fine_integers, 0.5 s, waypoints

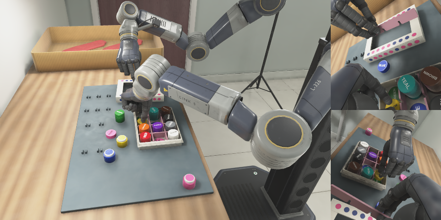R 543 -145 87, -13 15 -98, 20 97 12, 0, tips 16 39 123, 24 52 125, 7 52 125, -10 43 56, -22 41 51. L 545 9 39, 0 0 -100, -31 95 0, 0, tips 15 -37 124, 16 -56 125, 6 -44 74, -10 -40 66, -21 -39 59. Base. Camera 591 648 513, -15 -80 -57, -99 17 3
54325,-14546,8670,-2857,-29783,-2003,0,1566,3944,12344,2363,5241,12538,742,5199,12526,-979,4339,5571,-2173,4131,5079,54512,874,3853,-4970,30987,-18,0,1493,-3719,12450,1633,-5610,12507,611,-4361,7414,-997,-4015,6587,-2133,-3928,5942,0,0,0

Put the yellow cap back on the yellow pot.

54340,-14553,8679,-2857,-29782,-2007,0,1635,5749,11568,2143,4343,12172,588,4347,12073,-989,4363,5550,-2137,4133,5082,54523,496,4182,-4984,31027,124,606,1498,-2732,12347,1533,-6510,12507,577,-4350,7460,-1005,-4051,6639,-2057,-3927,5960,-17,-7,0
